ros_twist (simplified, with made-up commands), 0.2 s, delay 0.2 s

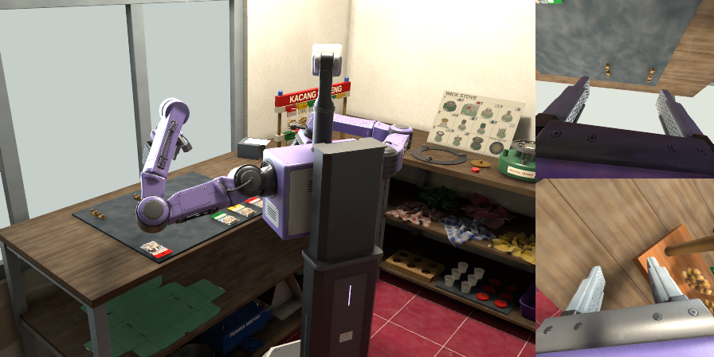R 602 -178 876, 33 40 -86, 94 -7 33, 61. L 355 444 1031, 47 17 -87, -34 94 0, 94. Base. Camera -1289 759 1621, 85 -37 -37, -39 -92 1

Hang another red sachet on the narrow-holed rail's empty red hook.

right_twist: {linear: {x: 0.000, y: 0.000, z: 0.000}, angular: {x: 0.00, y: 0.00, z: 0.00}}
right_gripper: {position: 0.061}
left_twist: {linear: {x: -0.002, y: 0.001, z: -0.001}, angular: {x: 0.00, y: 0.00, z: 0.00}}
left_gripper: {position: 0.094}
cmd_vel: {linear: {x: 0.018, y: 0.001}, angular: {z: 0.45}}
